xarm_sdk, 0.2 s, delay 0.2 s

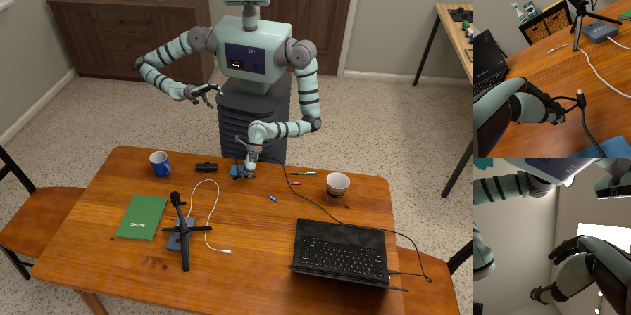R 337 -35 321, 48 85 -24, -48 48 73, 52, tips 13 7 105, 18 72 105, 3 72 105. L 466 136 54, 14 -27 -95, -89 -46 0, 0, tips 14 -35 106, 21 -40 105, 4 -36 104. Base. Camera 1402 538 1151, -65 -30 -69, -39 92 -4
right.set_servo_cartesian([337.1, -34.7, 321.4, 108.4, 39.7, 162.6])
right.set_gripper_position(546)
right.move_thumb(12.7, 7.4, 104.5)
right.move_index(17.7, 71.6, 105.4)
right.move_middle(3.4, 71.9, 105.4)
left.set_servo_cartesian([465.6, 136.1, 54.1, 179.9, -17.9, -62.6])
left.set_gripper_position(0)
left.move_thumb(13.9, -34.6, 105.9)
left.move_index(21.0, -40.0, 104.9)
left.move_middle(3.8, -35.8, 104.0)
base.move(0.0, 0.0, 0.0)

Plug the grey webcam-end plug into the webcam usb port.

right.set_servo_cartesian([337.0, -35.1, 321.4, 108.5, 39.7, 162.7])
right.set_gripper_position(549)
right.move_thumb(12.8, 7.2, 104.6)
right.move_index(17.6, 72.0, 105.4)
right.move_middle(3.6, 72.5, 105.4)
left.set_servo_cartesian([459.7, 131.3, 129.8, 178.5, -23.0, -65.2])
left.move_thumb(14.2, -54.0, 98.9)
left.move_index(16.7, -28.7, 99.4)
left.move_middle(3.5, -34.0, 102.9)
